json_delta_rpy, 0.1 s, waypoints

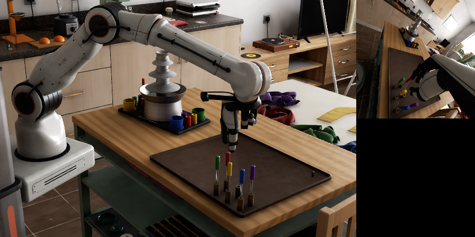R 307 -537 1075, 8 5 -100, 82 57 9, 24, tips 20 45 177, 34 90 179, 9 90 178, -14 58 87, -31 57 79. Base. Camera -938 -1165 1703, 78 51 -37, 55 -84 0

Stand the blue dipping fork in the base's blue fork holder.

{"arm": {"position": {"x": -32.7, "y": -60.1, "z": -25.3}, "rotation": {"roll": 0.1, "pitch": 0.8, "yaw": 1.6}, "grip": 0.17, "thumb": {"thumb_x": 0.1, "thumb_y": -0.1, "thumb_z": 0.0}, "index": {"index_x": 0.9, "index_y": -1.0, "index_z": 0.0}, "ring": {"ring_x": -0.2, "ring_y": 1.1, "ring_z": -1.6}, "little": {"little_x": 0.4, "little_y": 0.0, "little_z": 0.1}}, "base": {"forward": -0.1, "left": -0.3, "turn_left": 0.0}}
